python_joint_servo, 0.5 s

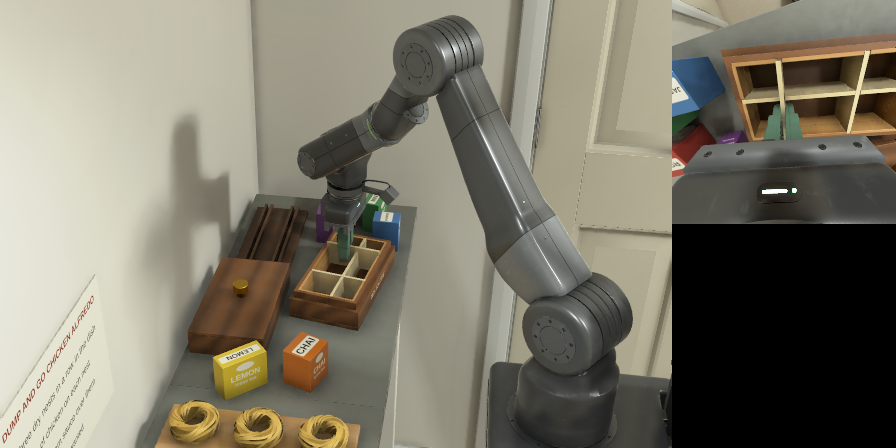R joints 37 48 80 0 52 -27, 453 -380 48, 0 0 -100, 17 98 0, 4. Torso joints 511. Base. Camera 236 1139 1051, 13 -84 -52, -99 -16 0
arm.servo_j([0.649, 0.845, 1.391, 0.001, 0.906, -0.475])
arm.gripper.move(0.004)
torso.move(0.511)
base.move(0.000, 0.000, 0.000)

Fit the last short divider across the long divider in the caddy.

arm.servo_j([0.650, 0.859, 1.392, 0.001, 0.889, -0.476])
arm.gripper.move(0.000)
